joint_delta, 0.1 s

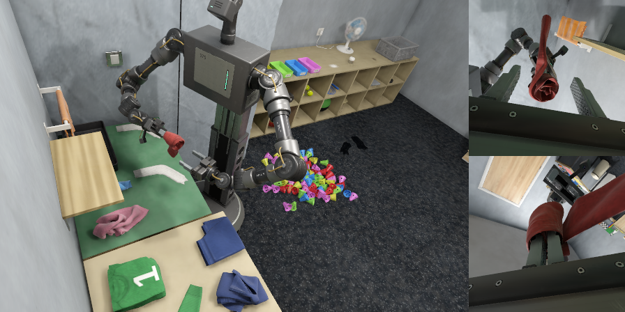R joints 26 38 -50 115 -32 17 173, 390 -12 1151, 0 100 0, -64 0 -77, 5. L joints 60 48 -120 107 24 33 -129, 382 86 1083, 0 -100 0, 100 0 -2, 79. Torso joints 938. Base. Camera 1138 690 2058, -65 -32 -69, -56 81 15

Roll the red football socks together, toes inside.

R500500500500500500501495 L471497513467500526572500 B500500500
